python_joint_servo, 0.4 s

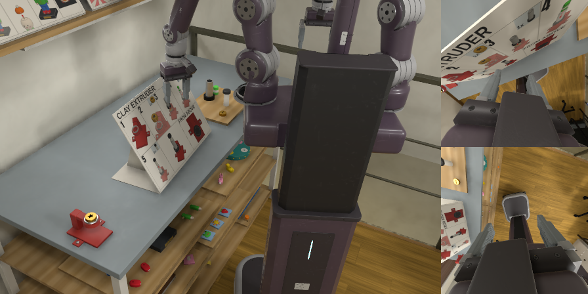R joints -30 8 6 112 0 55 30, 349 -23 391, 0 0 -100, 0 -100 0, 94. L joints 63 9 28 120 -2 23 -31, 190 445 245, -1 1 -100, 50 -87 -1, 57. Torso joints 816. Base. Camera -1042 259 909, 82 2 -57, 5 -100 3
right.servo_j([-0.521, 0.136, 0.098, 1.957, -0.002, 0.952, 0.521])
right.gripper.move(0.094)
left.servo_j([1.091, 0.150, 0.483, 2.100, -0.031, 0.401, -0.541])
left.gripper.move(0.057)
torso.move(0.816)
base.move(0.000, 0.000, 0.000)

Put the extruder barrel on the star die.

right.servo_j([-0.519, 0.136, 0.098, 1.957, 0.000, 0.952, 0.519])
left.servo_j([0.802, 0.184, 0.457, 2.038, -0.002, 0.452, -0.572])
left.gripper.move(0.060)
